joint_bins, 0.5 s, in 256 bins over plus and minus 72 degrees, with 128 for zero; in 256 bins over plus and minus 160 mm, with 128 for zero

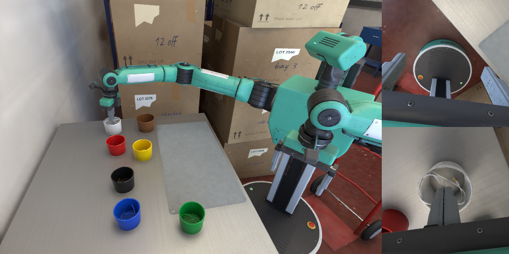R joints 108 69 -105 54 91 -91 41, 593 -752 75, 7 -7 -100, -84 -55 -2, 0. L joints 122 26 -96 97 -61 95 -110, 530 67 222, 0 0 -100, 0 -100 0, 110. Torso joints 504. Camera 1026 105 641, -64 -53 -56, -66 75 4

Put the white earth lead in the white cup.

118 130 130 130 129 136 166 32 128 128 128 128 128 128 128 255 128
